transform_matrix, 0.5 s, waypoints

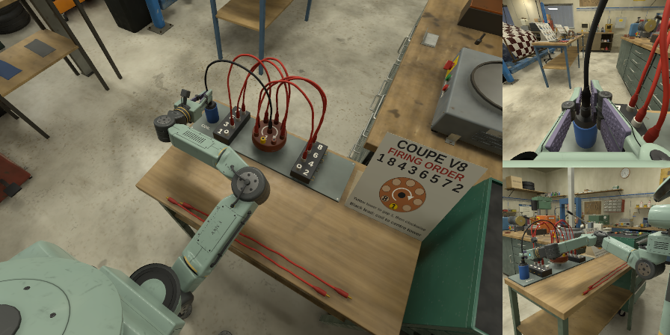R 849 333 161, 97 11 -24, 11 -99 -1, 14. Base. Camera 320 -214 851, 42 27 -86, 53 -85 -1
matrix: 0.235 0.107 0.966 0.849 0.020 -0.994 0.106 0.333 0.972 -0.005 -0.235 0.161; gripper: 0.014
base: 0.000 0.000 0.000

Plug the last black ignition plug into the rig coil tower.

matrix: 0.244 0.107 0.964 0.850 0.025 -0.994 0.104 0.333 0.969 -0.001 -0.245 0.152; gripper: 0.000
